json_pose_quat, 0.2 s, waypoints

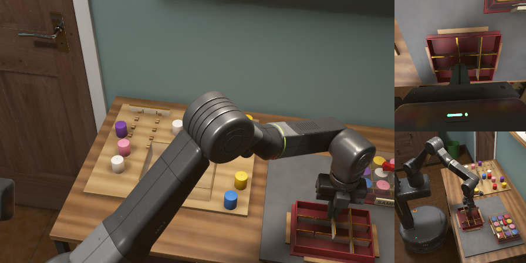R 438 -532 93, 0 0 -100, 3 -100 0, 2. Base. Camera -354 -319 1066, 72 12 -68, 18 -98 1
{"arm": {"position": [0.438, -0.532, 0.093], "rotation": [0.002, -1.000, -0.017, 0.000], "gripper": 0.002}, "base": [0.000, 0.000, 0.000]}

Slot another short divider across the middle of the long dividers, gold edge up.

{"arm": {"position": [0.432, -0.543, 0.081], "rotation": [0.000, -1.000, -0.003, 0.000], "gripper": 0.000}}
